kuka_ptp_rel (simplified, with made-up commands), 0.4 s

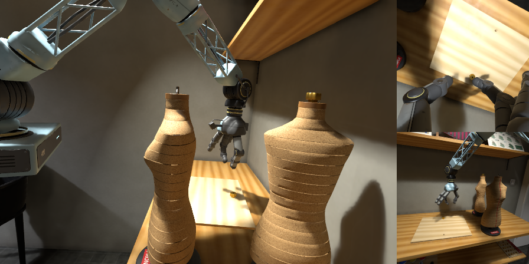R joints 21 43 25 92 -22 51 -74, 779 -46 200, -2 0 -100, 6 100 0, 44, tips 0 -35 176, 30 125 157, 0 32 178, -30 124 157. Torso joints 528. Camera 329 -735 449, 40 90 -17, 92 -40 7

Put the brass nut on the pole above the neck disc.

PTP_REL {A1 -5.00, A2 9.26, A3 -1.75, A4 -8.46, A5 -1.64, A6 -0.86, A7 1.97}
GRIP(43.5)
